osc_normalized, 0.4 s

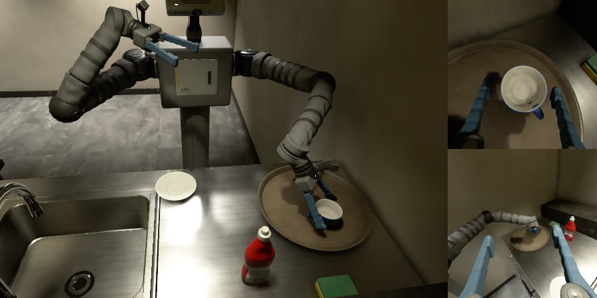R 350 -58 458, 52 82 -25, 84 -54 -1, 124. L 705 365 50, 41 47 -78, 75 -66 0, 124. Camera 1244 -113 772, -77 17 -61, 18 98 5

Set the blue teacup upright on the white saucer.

[0.000, 0.000, 0.000, 0.000, 0.000, 0.000, -1.00, 0.003, 0.005, -0.011, 0.000, 0.000, 0.000, -1.00]
